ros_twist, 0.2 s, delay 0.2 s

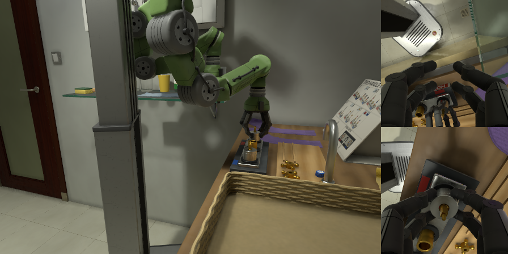R 389 27 75, 0 0 -100, 100 0 0, 19, tips 19 -18 145, 18 17 146, -18 18 145, -18 -19 146. L 243 170 190, 0 0 -100, 70 71 0, 24, tips 18 20 147, 18 -20 147, -18 -20 147, -18 20 147. Base. Camera 63 -847 345, 8 96 -26, 100 -8 -1

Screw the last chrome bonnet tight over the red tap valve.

right_twist: {linear: {x: 0.000, y: 0.001, z: 0.001}, angular: {x: 0.00, y: 0.00, z: 1.18}}
right_gripper: {position: 0.025}
right_thumb: {thumb_x: 0.001, thumb_y: -0.011, thumb_z: 0.001}
right_index: {index_x: 0.000, index_y: 0.009, index_z: 0.001}
right_middle: {middle_x: 0.000, middle_y: 0.010, middle_z: -0.002}
right_ring: {ring_x: 0.000, ring_y: -0.011, ring_z: -0.001}
left_twist: {linear: {x: 0.000, y: 0.000, z: 0.000}, angular: {x: 0.00, y: 0.00, z: 0.00}}
left_gripper: {position: 0.024}
left_thumb: {thumb_x: 0.000, thumb_y: 0.000, thumb_z: 0.000}
left_index: {index_x: 0.000, index_y: 0.000, index_z: 0.000}
left_middle: {middle_x: 0.000, middle_y: 0.000, middle_z: 0.000}
left_ring: {ring_x: 0.000, ring_y: 0.000, ring_z: 0.000}
cmd_vel: {linear: {x: 0.000, y: 0.000}, angular: {z: 0.00}}
